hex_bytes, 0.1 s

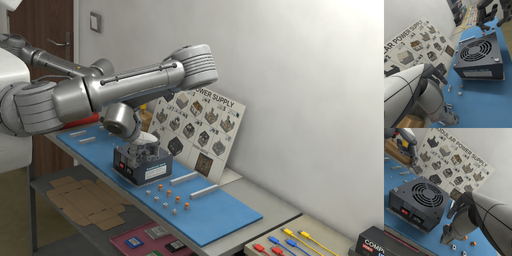R -86 812 1510, 3 100 8, 75 -7 66, 8, tips 17 34 122, 18 68 124, 7 47 80, -11 43 71. L -172 814 1785, 0 100 0, -99 0 15, 54, tips 11 -3 134, 16 -99 135, 7 -47 80, -11 -44 71. Base. Camera 922, 4 41 91, 100 -9 0

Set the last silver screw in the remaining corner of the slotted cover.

6E17F58278207F3801ECB8008008008008008008008008008008008008047FC7FF8008008007BC800800800800800800800800800800800800800800800
